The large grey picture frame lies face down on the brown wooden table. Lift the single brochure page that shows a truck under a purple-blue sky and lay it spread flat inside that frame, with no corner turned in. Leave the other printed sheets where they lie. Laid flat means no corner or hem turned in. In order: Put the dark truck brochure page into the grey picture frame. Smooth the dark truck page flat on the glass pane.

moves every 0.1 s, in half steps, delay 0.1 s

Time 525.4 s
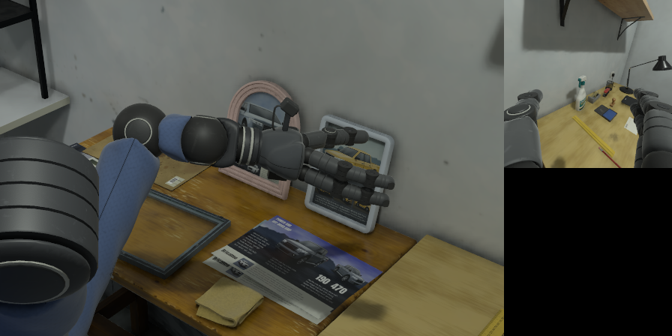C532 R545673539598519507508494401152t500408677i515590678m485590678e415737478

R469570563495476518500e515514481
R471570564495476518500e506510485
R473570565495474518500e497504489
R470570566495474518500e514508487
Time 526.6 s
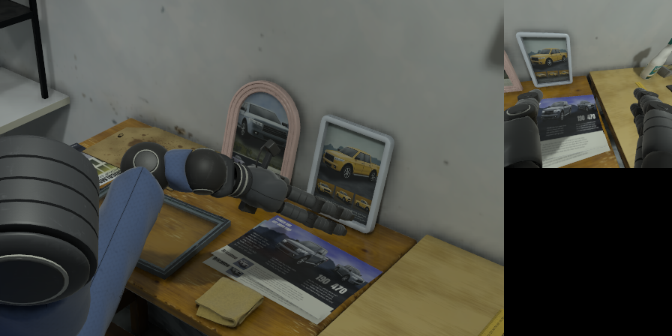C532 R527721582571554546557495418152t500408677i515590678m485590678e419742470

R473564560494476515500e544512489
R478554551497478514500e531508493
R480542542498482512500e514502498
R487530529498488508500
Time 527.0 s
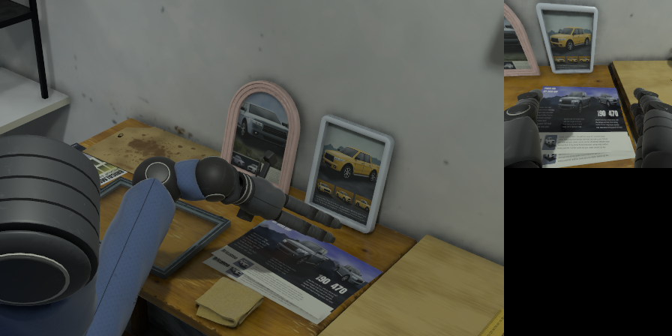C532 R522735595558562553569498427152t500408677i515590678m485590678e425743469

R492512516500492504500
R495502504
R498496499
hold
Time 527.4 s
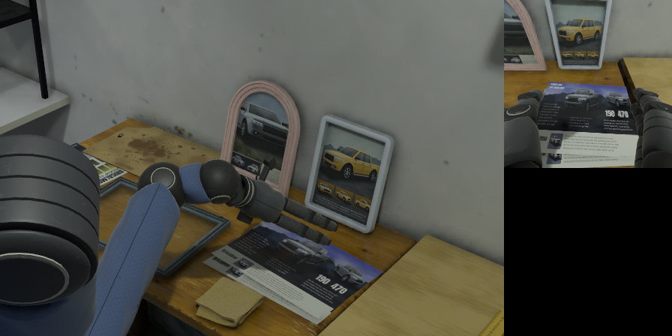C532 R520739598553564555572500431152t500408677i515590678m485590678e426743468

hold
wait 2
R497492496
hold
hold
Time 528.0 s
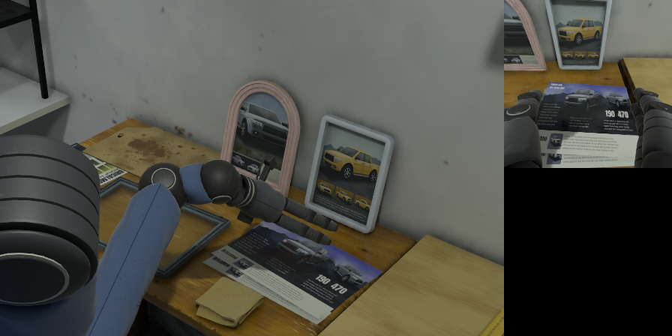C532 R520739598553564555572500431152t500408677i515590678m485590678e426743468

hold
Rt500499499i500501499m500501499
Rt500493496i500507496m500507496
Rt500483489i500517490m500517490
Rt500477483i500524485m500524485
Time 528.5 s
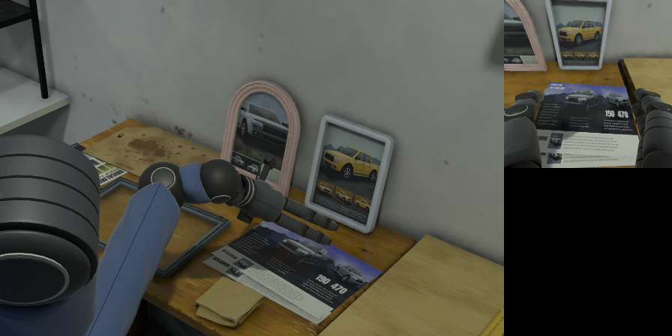C532 R520738598553564555572500431152t500404674i515594676m485594676e426743468

Rt500479484i500521486m500521486
Rt500489490
hold
Rt500499499
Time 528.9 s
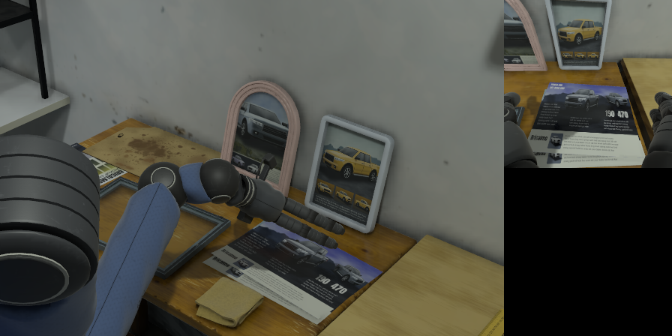C532 R520738598553564555572500431152t500382657i515617661m485617661e426743468

hold
R503500504497500501500
R511512513492500507500
R523526525485502512500
R533542540478502520500
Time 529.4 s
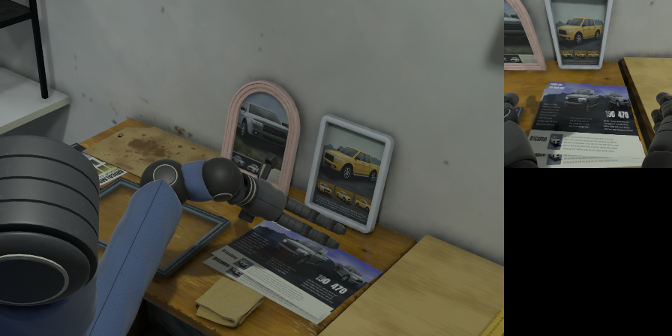C532 R521740599552566554572500431152t500381657i515618660m485618660e427742471

R538550549475504523500
R541550551471504525500e576434619
R542550549471504525500e584424616
R543548547471504525500
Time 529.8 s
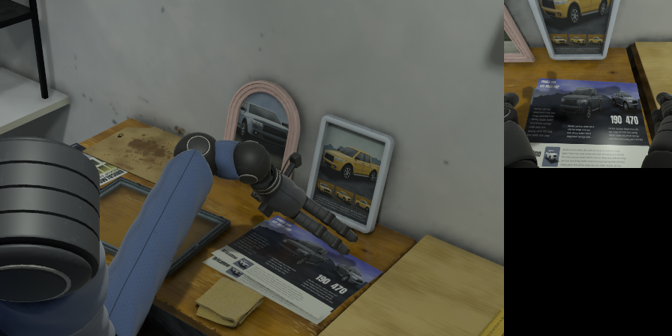C532 R529751609542582540570498429152t500381657i515618660m485618660e438732492

R535544541475502523500
R525534529483500516500
R514528516490500511500
R506524505
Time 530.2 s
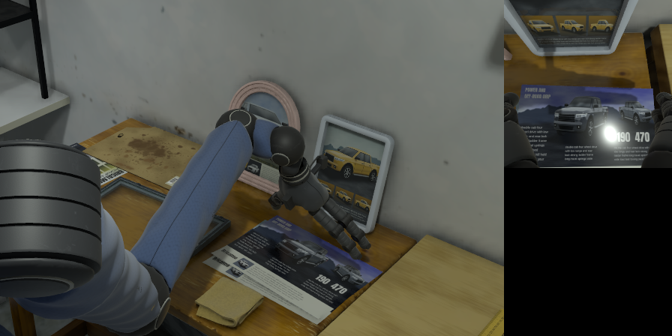C532 R536762618529593524569497428152t500381657i515618660m485618660e452717510

R503524499499500502500
R499526497
R498520499500500500500
R498510499
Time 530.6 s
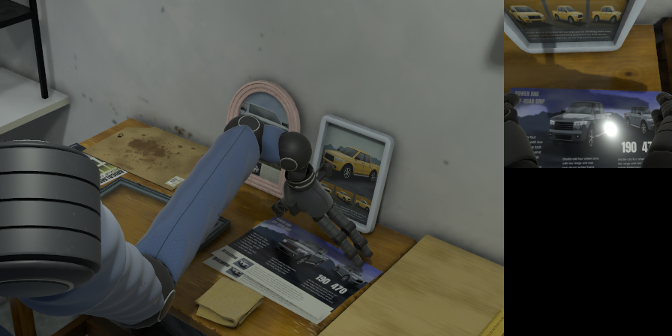C532 R537768619527594521569497428152t500381657i515618660m485618660e452716512

hold
R497496496
hold
hold
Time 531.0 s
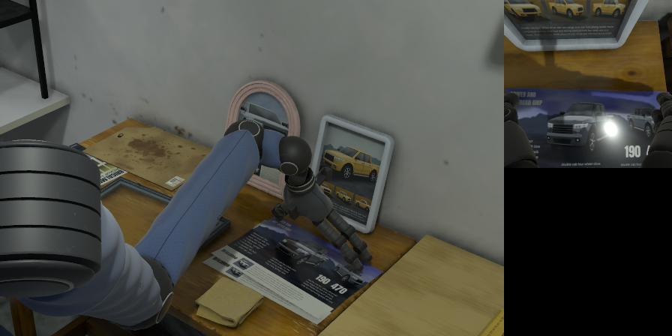C532 R537770619527594521569497428152t500381657i515618660m485618660e452716511

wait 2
R499498497
R499500497
R499500497
R498500499
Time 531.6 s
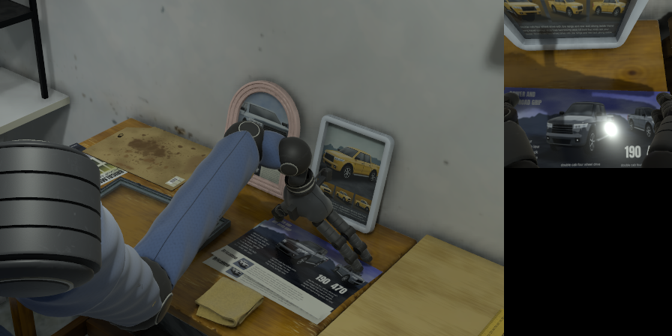C532 R537771619527594521569497428152t500381657i515618660m485618660e452716511

hold
R497500496
hold
R499498497
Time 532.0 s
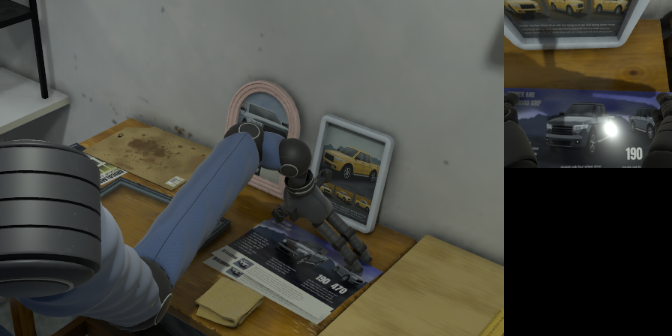C532 R537772619527594521569497428152t500381657i515618660m485618660e451717511

hold
hold
Rt500504503i500497501m500497501
R501496498t500512510i500488507m500488507
R502494496t500513511i500487509m500487509
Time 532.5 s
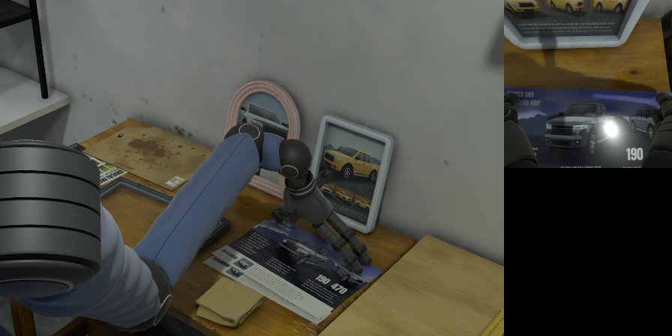C532 R537772619527594522569497428152t500382657i515616662m485617661e451717511

R501496494t500513511i500488509m500487509
R502500492t500515511i500487509m500490507
R502502492t500516510i500487508m500484510
R502502492t500518511i500487507m500484510
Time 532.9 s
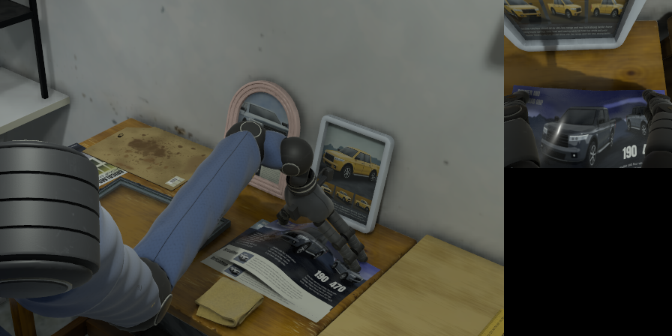C532 R538770618526594523569498428152t500392667i515600673m485608667e452717511

R502504492t500517509i500488504m500484510
R504506493t500508504i500489502m500483508
R504508493498500499500t500501500i500487501m500481507
R504506493i500488500m500481506
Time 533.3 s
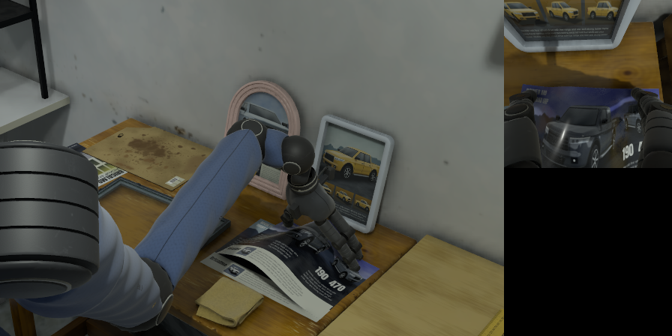C532 R538769617526594522569498428152t500400672i515584678m485601673e452717511

R502504492i500489499m500497501
Rt500502501i500489499m500502499
R502502492t500506503i500501500
R503500490t500513507i500497501m500495503
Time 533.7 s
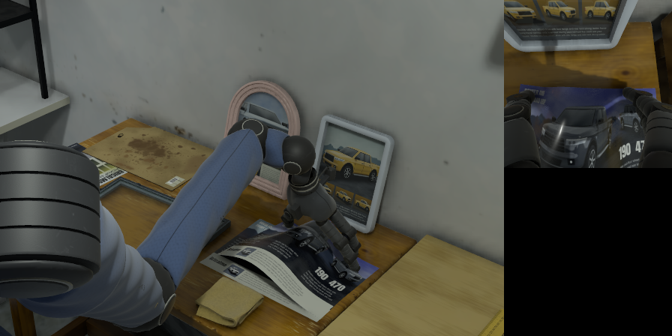C532 R539769617526594522569497428152t500398671i515569678m485599673e453717511

R503498490t500519509i500492502m500488506
R503498490t500522509i500486501m500485507
R505500491498502499500t500519507m500486506
R504502493t500516506i500493500m500487505
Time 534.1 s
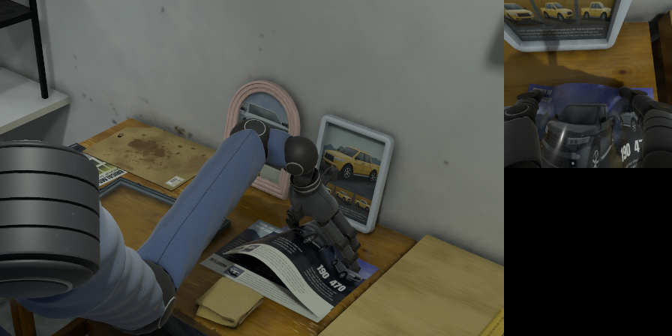C532 R540768616525594523569499428145t500410677i515561679m485594676e453717510

R504504493t500517504i500493500m500486506
R505504491t500516503
R505504491m500488505
R506504489t500514501i500495499m500486503
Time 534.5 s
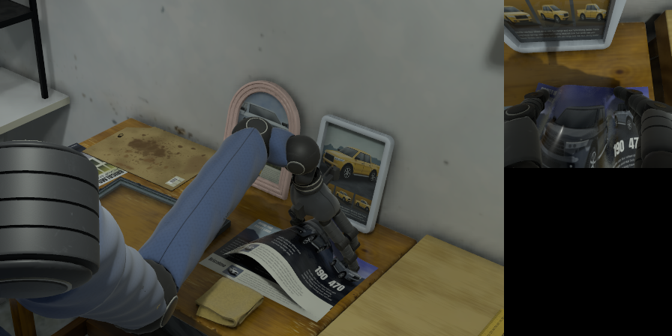C532 R540767615525594522569499427128t500420680i515554679m485587679e454717510

R506504489499502497500t500513500i500494499m500486502
R506504489t500513500i500494499m500486502
R506502489t500513499i500493499m500485501
R506502489t500512499i500493499m500485501
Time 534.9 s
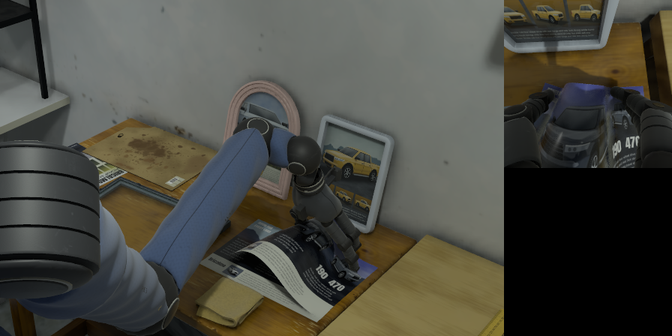C532 R542767613526594522568498427112t500430679i515548678m485581680e454718510

R505502491498502499500t500511499i500493499m500485500
R505502491t500510499i500492499m500485500
R505500491t500507499
R505500491t500504499i500496500
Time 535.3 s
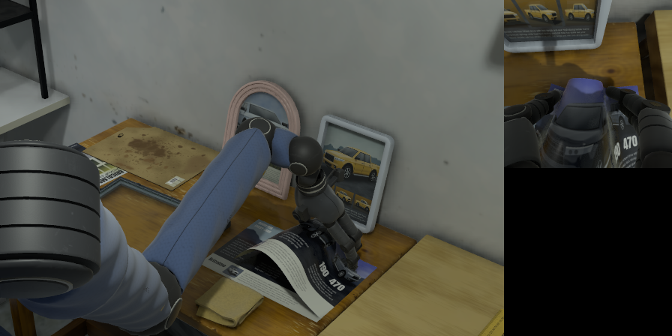C532 R543767612527594521568496426090t500441678i515539677m485569679e456718510

R505500491502502501500m500493500
Ri500498501
Ri500498501m500495500
Ri500498501
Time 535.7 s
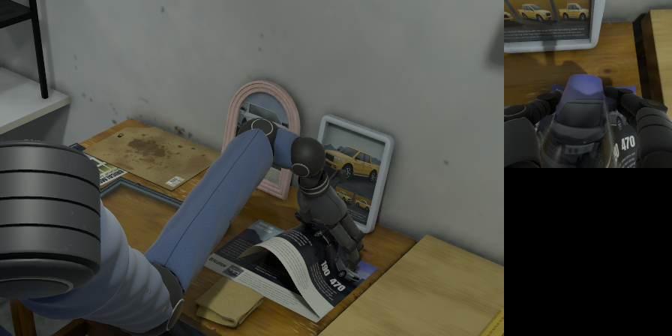C532 R544767611528594520567496426084t500443677i515536678m485564678e456718509

Ri500498500
hold
R498498499t500504500i500496499m500493500
R498492499502502501500t500510499i500492498m500488500
R496490500t500516499i500488498m500483500
R496490500t500516498i500487498m500484500
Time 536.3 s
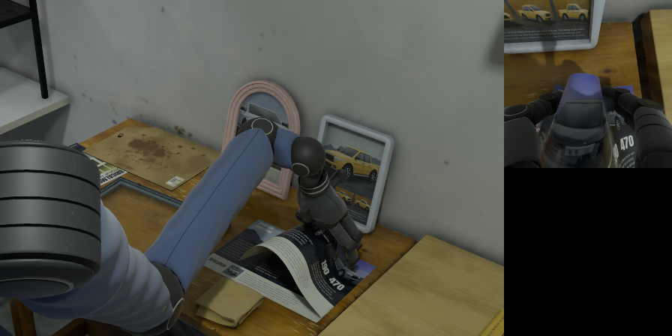C532 R544766611528594520567496426071t500450676i515530677m485556678e456718509

R496490500t500515498i500487498m500486499
R496490500t500513498i500487498m500487499
R496492500t500512498i500488498m500488498
R497492501t500510499i500489499m500489499
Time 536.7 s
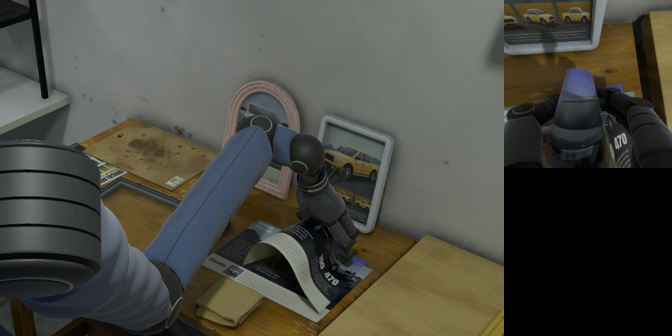C532 R543765611527594521567497425035t500468674i515514674m485539677e456717510

R497492501t500509499i500490500m500491499
R497492501t500505500m500494500
R496492498t500500501i500497501m500498500
R496492498i500498502m500499501
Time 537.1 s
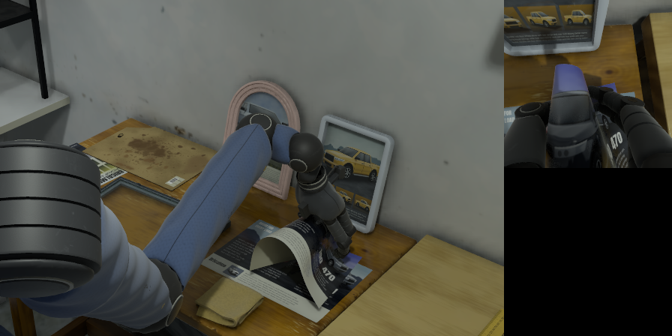C532 R543765612527594521567497425016t500478673i515504674m485529676e456717510

R496492500t500500501i500498501m500499501
R496490500e494490512
R496490500t500502500i500497500m500498500e487486516
Rt500502500i500497500m500497500e484486517
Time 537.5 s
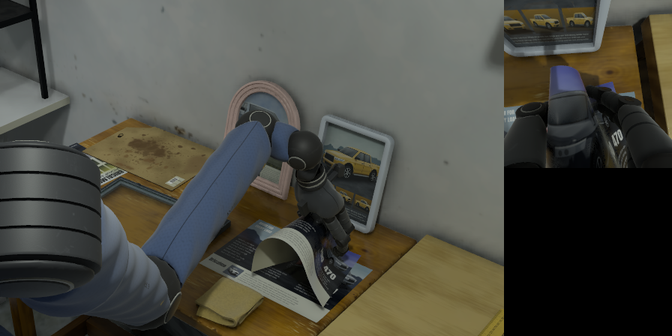C532 R542764613527594521567497425016t500477675i515502676m485528677e455716511

R498492499t500502500
R498490499t500503500i500497500m500497500e490486515
R497490501498500499500e489484517
R496490500t500503500i500497500m500498500e490486515
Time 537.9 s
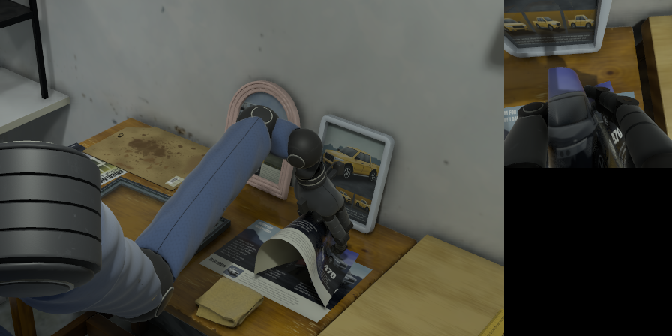C532 R542763613527594521567497426010t500480674i515500676m485525677e452714514

R496492500i500498499m500497500e493490510
R496490500t500502500e495490509
R496492500t500502499e496492507
R498492499t500502500m500498500e496494507
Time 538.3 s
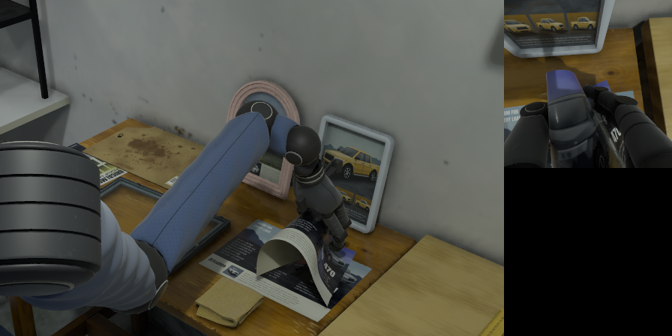C532 R541762613527594520567496426006t500482675i515498676m485522677e450712516

R497492501t500502500e498492508
Re499492506
R496492500t500502499
Rt500503499m500498499
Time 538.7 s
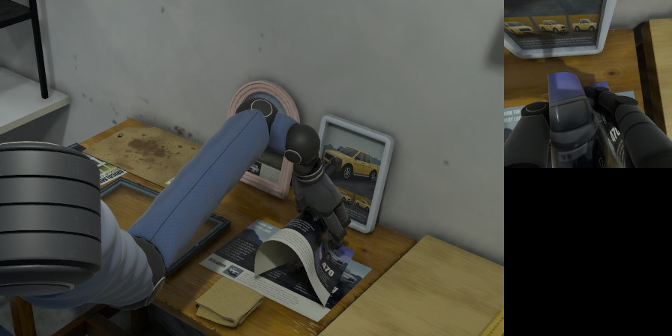C532 R541761614527594520567496426005t500482675i515499676m485521677e448711517

R496492500e493492510
Re486488513
R496492500e484484514
R496490500e486484513
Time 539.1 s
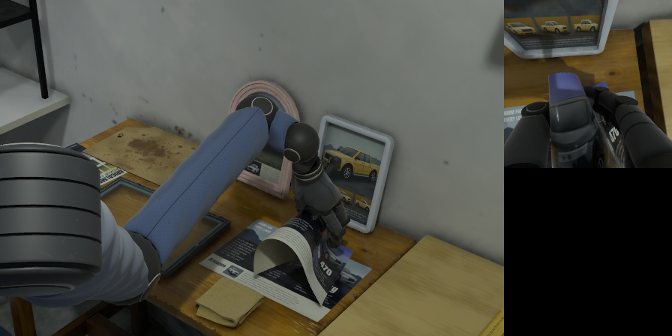C532 R541761614527594520567497426004t500483675i515499676m485520676e446710519

Re489484512
R498492499e489486512
Re492486511
hold
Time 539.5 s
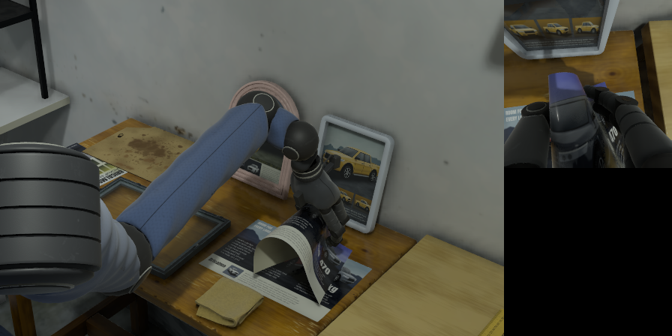C532 R540760615527594520567497426004t500483675i515499676m485520676e443707521

R498494499501502498500
hold
hold
hold
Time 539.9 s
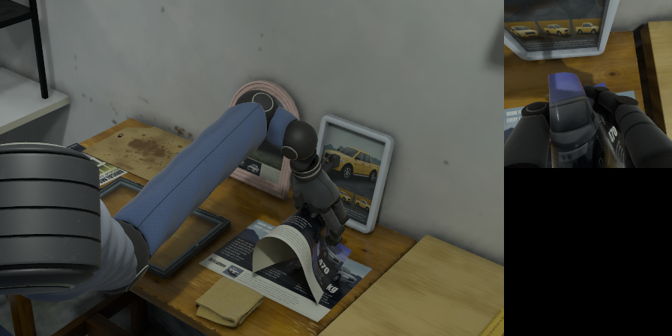C532 R540760615528594520566496425004t500483675i515499676m485520676e442706521

R497480496504496497500e487492507
R497464496506494497500e469486511
R496456495509494496500e460482513
R495458497510494494500e467492503
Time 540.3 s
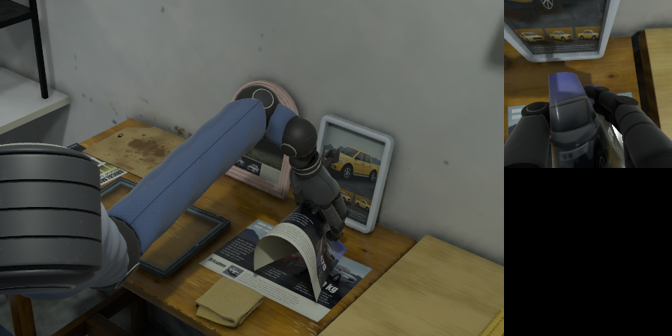C532 R540756615529593524568498427004t500483675i515499676m485520676e438705522

R491458500511494492500t500503499i500497499m500499500e471506491
R483456502513494489500t500502499i500498499
R469450508517494484500
R455444513521496482500t500503499
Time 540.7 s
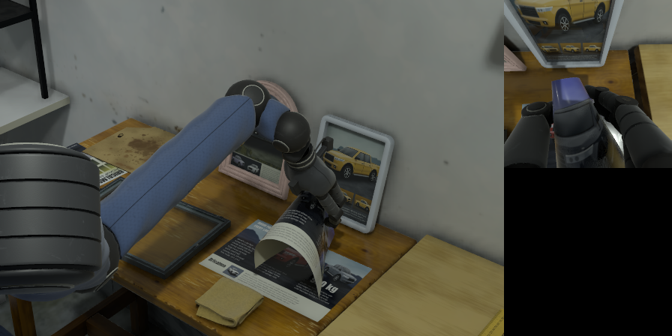C532 R538747616533588534571500430003t500483675i515499676m485519676e430706521

R448440513523496478500t500504499i500496499m500498500
R448438513524496476500t500506498i500495498m500497499
R450442514525496477500t500507497i500494497m500496498
R452446513525498479500t500509496i500493496m500495498e454544437
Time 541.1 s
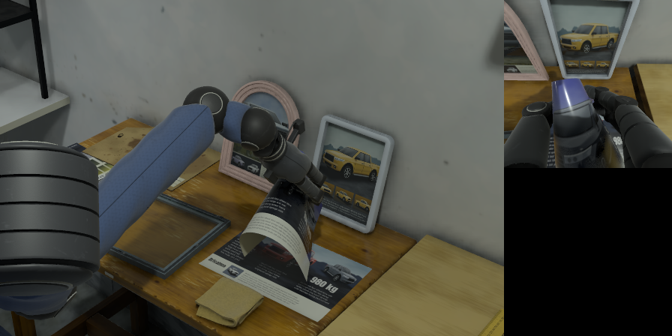C532 R528735619544576548574500432002t500484675i515499677m485517676e414712512

R460456511518498482500t500510496i500492496m500495499e488552437
R471470508514498487500e513550446
R487484504t500510496e513530466
R494494499e507514486
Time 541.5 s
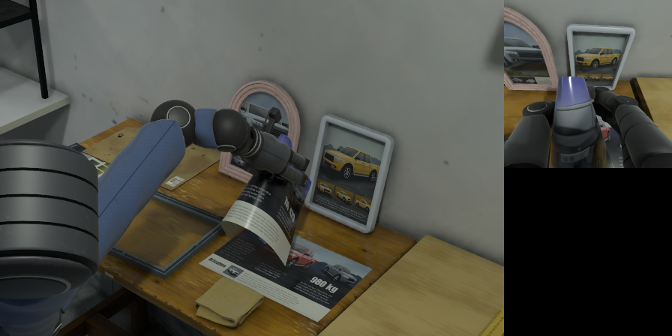C532 R522727622551565556574499433000t500485674i515499676m485513675e409721500

Rt500508497i500493497m500501500
Rt500503499i500497499m500504501
R498494499t500502500i500498500m500505502
R498496499501500498500i500498499
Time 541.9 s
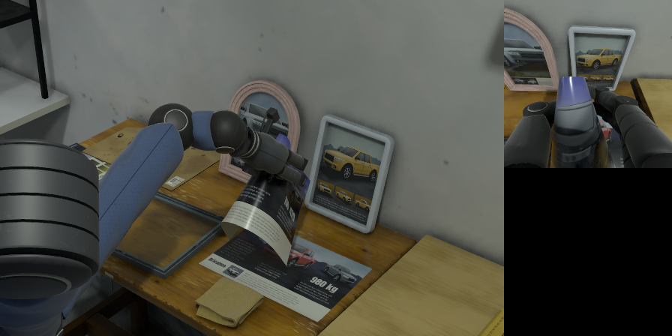C532 R521727622551565557574500433000t500484675i515499677m485515676e410722499

hold
R487496500500498500500
R470494505e501502498
R446496512499498502500m500499500e510512489
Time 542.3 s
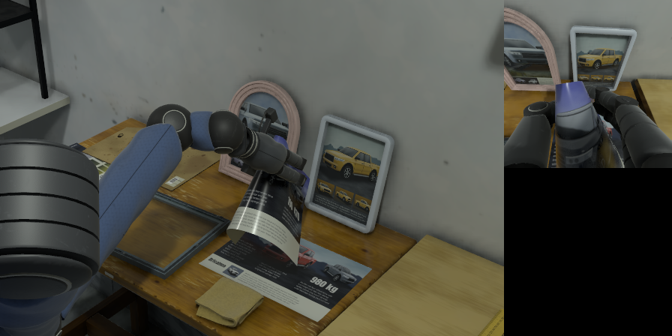C532 R520727623551564557575500434002t500485675i515500677m485518677e409722498

R428498517497496501500e503508490
R414496523496494503500e505508491
R404496524498494504500e501506494
R401498525496494503500t500503498i500497498m500499499e495500497
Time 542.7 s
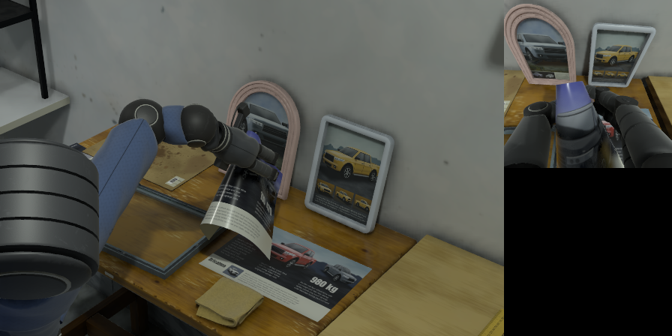C532 R504727627549566558577499436001t500485675i515500677m485517677e409724496

R397496528496494503500t500502499i500497499e502500501
R397496528496494503500t500504498i500496498m500499499e495494504
R398498526495494504500t500506498i500495498m500498499e477486509
R400494527497492505500t500504499i500496499m500499500e487488511
